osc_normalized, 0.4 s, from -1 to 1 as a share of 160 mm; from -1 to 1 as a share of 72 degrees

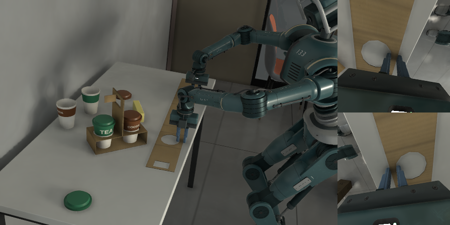R 502 -247 12, 0 0 -100, 99 -12 0, 17. L 551 182 12, 0 0 -100, -99 11 0, 17. Base. Camera 579 1605 900, 2 -88 -48, -99 -7 9

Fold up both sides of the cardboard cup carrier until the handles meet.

[0.000, 0.001, 0.006, 0.018, -0.001, 0.000, 0.78, 0.000, 0.002, 0.006, -0.025, 0.006, 0.000, 0.77, 0.000, 0.000, 0.000]
